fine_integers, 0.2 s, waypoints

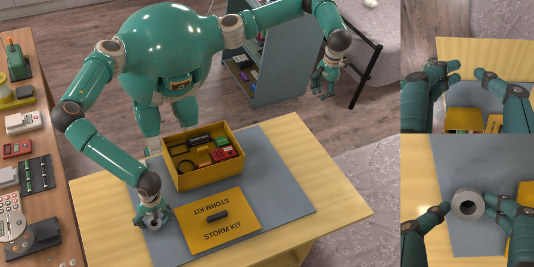R 592 -249 735, -1 0 -100, -1 100 0, 50, tips 0 -34 145, 12 33 147, -12 33 147. L 416 455 927, 0 1 -100, 100 0 0, 19, tips 0 19 145, 12 -18 146, -12 -17 147. Base. Camera 1184 -361 1893, -59 26 -76, 37 93 3
59248,-24939,73494,118,-31351,26,4955,0,-3365,14528,1151,3273,14666,-1152,3328,14659,41605,45463,92690,-22242,-22143,-74,1929,0,1869,14498,1152,-1801,14623,-1151,-1740,14661,0,0,0

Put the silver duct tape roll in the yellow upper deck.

59247,-24945,73503,114,-31350,25,3181,0,-3379,14531,1152,2673,14668,-1151,3255,14562,41604,45466,92691,-22242,-22141,-97,1955,0,1878,14494,1152,-1813,14618,-1152,-1773,14672,2,-4,0
